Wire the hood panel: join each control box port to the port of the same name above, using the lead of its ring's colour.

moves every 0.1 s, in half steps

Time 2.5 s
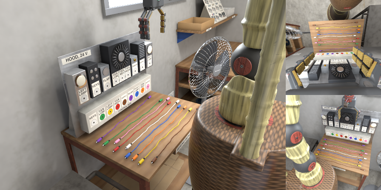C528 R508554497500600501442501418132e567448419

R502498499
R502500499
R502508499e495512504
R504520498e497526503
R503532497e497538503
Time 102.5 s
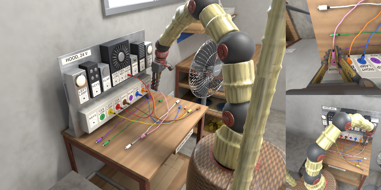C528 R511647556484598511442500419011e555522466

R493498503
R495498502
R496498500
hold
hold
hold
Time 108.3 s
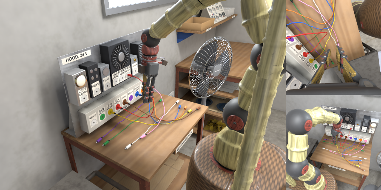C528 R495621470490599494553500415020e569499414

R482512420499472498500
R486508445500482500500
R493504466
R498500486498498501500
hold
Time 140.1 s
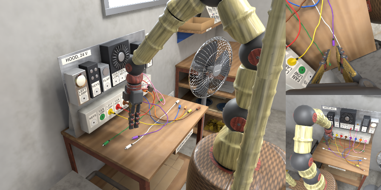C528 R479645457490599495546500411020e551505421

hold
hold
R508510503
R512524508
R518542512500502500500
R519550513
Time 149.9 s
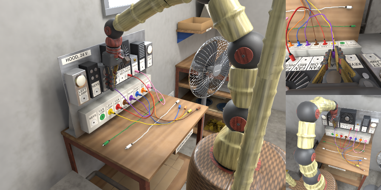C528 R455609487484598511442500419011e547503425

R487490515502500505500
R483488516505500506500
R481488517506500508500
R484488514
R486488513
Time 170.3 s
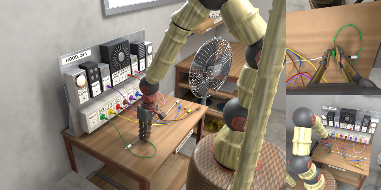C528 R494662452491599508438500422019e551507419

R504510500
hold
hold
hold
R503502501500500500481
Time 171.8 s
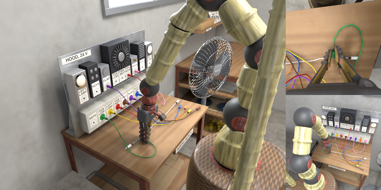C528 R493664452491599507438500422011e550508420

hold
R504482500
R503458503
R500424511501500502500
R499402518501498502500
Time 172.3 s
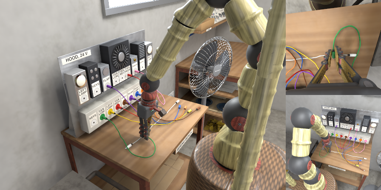C528 R494656453490599508438500422011e556505416

R498390529501498502500
R494390540501498502500
R490392551501498502500
R487396558503498501500
R483402565503498503500
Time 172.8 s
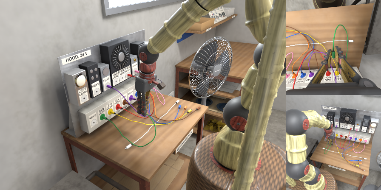C528 R492629464488599509439500420011e570498410

R479408571
R477412576503498503500
R473420578503498503500
R469434573503498503500
R466454566503498503500
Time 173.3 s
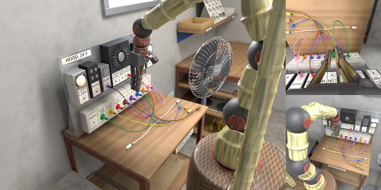C528 R485608483486598510441500419011e568497413

R454486560
R445510553502498504500
R445522544
R454518534
R470508522
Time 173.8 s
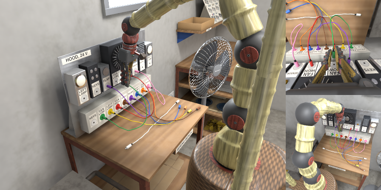C528 R471609496485598511442500419011e555500425

R483500512
R492498506
R494498505
hold
R499498503
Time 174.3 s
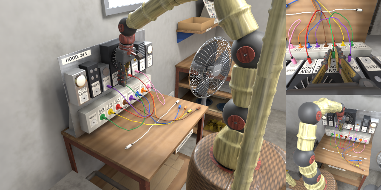C528 R468610498484598511442500419011e553502427

hold
hold
hold
R499498503
R494498505
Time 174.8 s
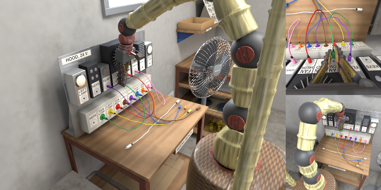C528 R467610498484598511442500419011e552502427

R492498506
R492498508
R494496507
R494496505
R494494505
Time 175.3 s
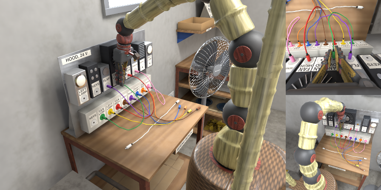C528 R465610500484598511442500419011e550503429

R491492509503500501500
R487490510503500503500
R484488514504500505500
R484488514505500506500
R480488518506500508500
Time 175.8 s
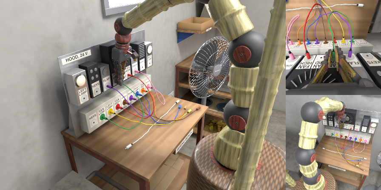C528 R463609501484598512442500418012e548503430

hold
hold
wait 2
R487492510
R495494504
R504496498505502506510
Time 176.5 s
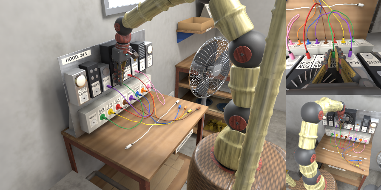C528 R463609501483598512442500418011e549503430

R505496498502502505508
R505496498
hold
hold
hold
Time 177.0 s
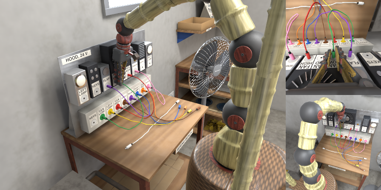C528 R464609501481597513442500419019e551502428

hold
R507488497
R514476492
R527458481
R538448472500498500500
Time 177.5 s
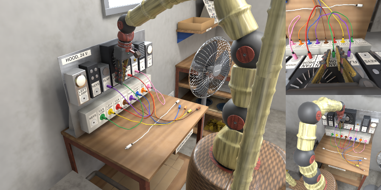C528 R466605499481597513441500419020e554501425

R541454469500492500500
R536470468499484498500
R525494463499476498500
R516512453498468496500
R512524442498464496500
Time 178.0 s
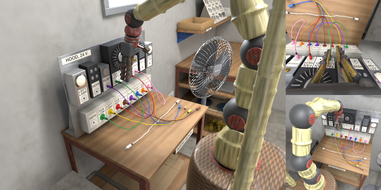C528 R474600489480597510456500410020e563498418

R509528437498460496500
R509534437498460496500
R508538439497460497500
R506540440497462497500
R506540440499462498500
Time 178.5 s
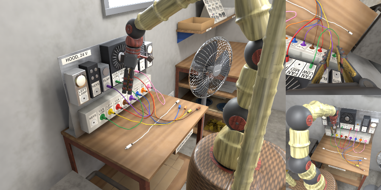C528 R475610473481598502490500401020e564498415

R506538440499460498500
R509538441499460498500
R509540441498460496500
R508540439501460497500
R506538440501460497500
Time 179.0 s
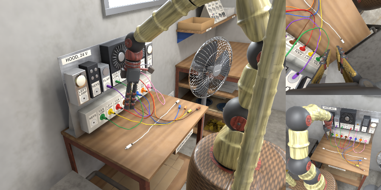C528 R476621458484599496526501403020e564499413

R506540440499462498500
R507540442499462498500
R508542444501462497500
R507544447501460497500
R505546452501462497500
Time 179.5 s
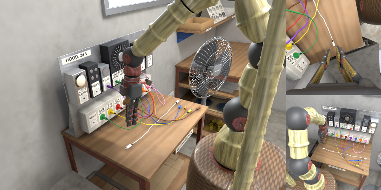C528 R477633443489599493558501418020e560501412

R506548464499466498500
R505544478500472500500
R504536489500482500500
R503528497500492500500
hold
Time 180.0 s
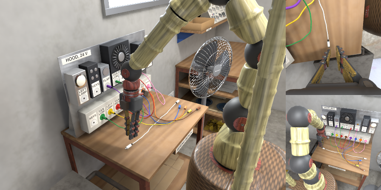C528 R478644437493599491574500432020e553503414

R503502501
hold
hold
R506510504
R510526509
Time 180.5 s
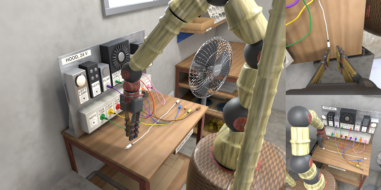C528 R478646437492599491574500432020e553504415

R515544513
R514554518
R510548517
R503536516
R492518517
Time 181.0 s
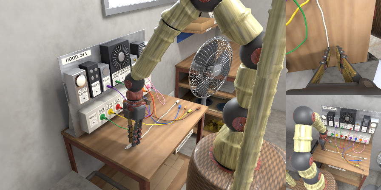C528 R480658441492599491574499432020e545508419

R486508517
R483504516
R487508510
R495512504
R501514502
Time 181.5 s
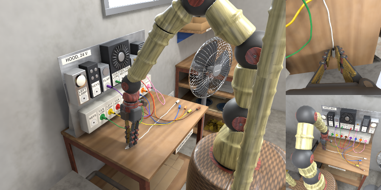C528 R476661444493599491574499432020e540511422

R503512501
R503510501
R503504501
hold
hold
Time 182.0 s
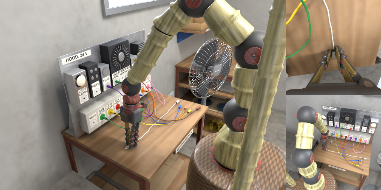C528 R476663444492599491574500432020e539512423

R503502501501500502480
hold
hold
hold
hold
